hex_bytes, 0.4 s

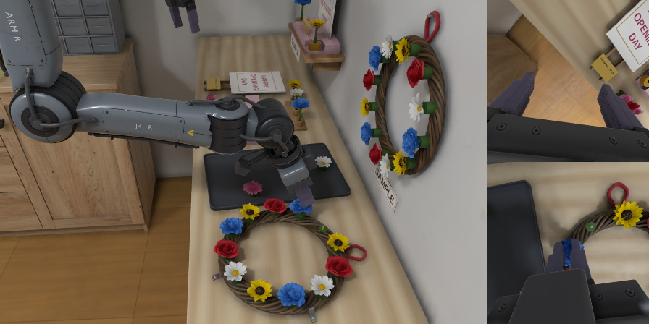R 132 567 597, 40 91 7, 18 0 -98, 13. L -189 468 1316, 15 99 -1, 64 -11 -76, 94. Base. Camera 644, 0 62 78, 100 0 0

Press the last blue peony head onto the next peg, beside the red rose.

7BA7F886B800800800DD1800800800800800800000800800800
